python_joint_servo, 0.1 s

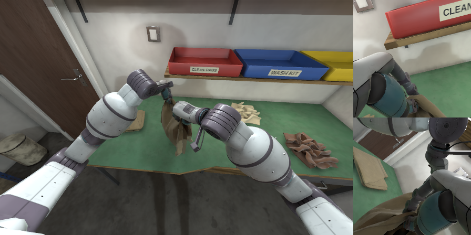R joints 53 31 -43 139 24 -76 10, 575 21 1061, 49 6 -87, 54 76 36, 0, tips 24 46 154, 36 66 155, 5 67 155. L joints 58 34 -33 122 27 -87 61, 717 103 1060, 19 -30 -93, -98 -16 -15, 0, tips 20 -49 152, 31 -66 155, 4 -64 155. Torso joints 499. Base. Head 6 46. Camera 184 8 1468, 70 7 -72, 10 -100 0
right.servo_j([0.932, 0.548, -0.748, 2.418, 0.412, -1.327, 0.167])
right.gripper.move(0.000)
right.move_thumb(0.024, 0.046, 0.154)
right.move_index(0.036, 0.066, 0.155)
right.move_middle(0.005, 0.067, 0.155)
left.servo_j([1.012, 0.587, -0.570, 2.123, 0.473, -1.513, 1.058])
left.gripper.move(0.000)
left.move_thumb(0.020, -0.049, 0.152)
left.move_index(0.031, -0.066, 0.155)
left.move_middle(0.004, -0.064, 0.155)
torso.move(0.499)
base.move(0.000, 0.000, 0.000)
head.move(0.098, 0.797)

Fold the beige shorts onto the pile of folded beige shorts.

right.servo_j([0.965, 0.570, -0.745, 2.409, 0.490, -1.278, 0.104])
right.move_thumb(0.026, 0.082, 0.138)
right.move_index(0.029, 0.045, 0.145)
right.move_middle(0.006, 0.055, 0.149)
left.servo_j([0.996, 0.596, -0.542, 2.158, 0.437, -1.542, 1.117])
left.move_thumb(0.025, -0.080, 0.138)
left.move_index(0.028, -0.043, 0.144)
left.move_middle(0.006, -0.051, 0.148)
